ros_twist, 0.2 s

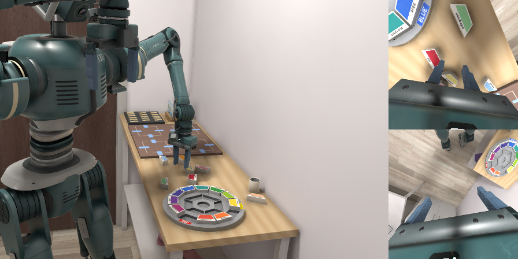R 336 -105 504, 0 0 -100, 0 100 0, 110. L 155 459 66, 0 -1 -100, -100 6 0, 42. Base. Camera 940 -722 683, -50 81 -32, 83 55 7

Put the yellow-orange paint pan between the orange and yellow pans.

right_twist: {linear: {x: 0.000, y: 0.000, z: 0.000}, angular: {x: 0.00, y: 0.00, z: 0.00}}
right_gripper: {position: 0.110}
left_twist: {linear: {x: -0.156, y: 0.244, z: -0.001}, angular: {x: 0.02, y: 0.03, z: 1.96}}
left_gripper: {position: 0.042}
cmd_vel: {linear: {x: 0.000, y: 0.000}, angular: {z: 0.00}}
